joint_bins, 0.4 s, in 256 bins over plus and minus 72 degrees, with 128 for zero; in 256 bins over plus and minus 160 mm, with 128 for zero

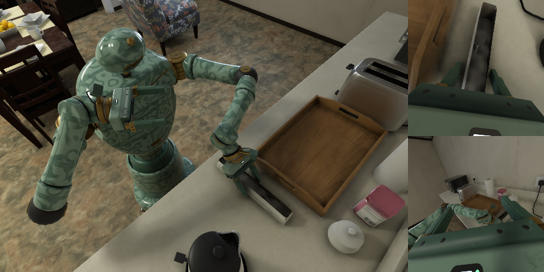R joints 101 40 -34 133 -132 77 24, 436 -48 369, 58 81 -7, 81 -59 -1, 110. L joints 110 26 -96 95 -149 87 51, 665 94 27, 64 0 -77, 0 -100 0, 64. Torso joints 215. Camera 853 -238 796, -48 38 -79, 68 73 -6

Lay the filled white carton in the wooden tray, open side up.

128 128 128 128 128 128 128 255 128 128 128 128 128 128 128 138 128
